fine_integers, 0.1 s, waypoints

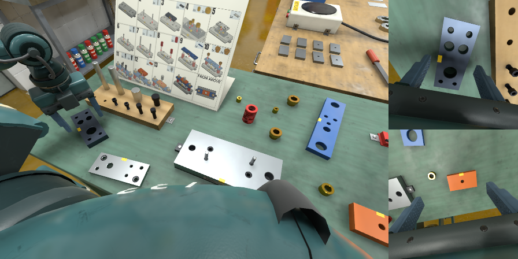R 346 -261 181, 1 0 -100, 0 -100 0, 110. L 268 442 42, 0 0 -100, 90 -43 0, 76. Base. Head 24 52. Camera 98 30 410, 56 25 -79, 41 -91 0
34606,-26114,18066,31390,15,82,11000,26761,44250,4157,26602,16692,82,7588,0,0,0,4197,9091

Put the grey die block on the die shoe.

34616,-26101,18063,31410,0,8,11000,26802,44381,1648,26661,16610,91,7588,45,-1,2,4214,9034
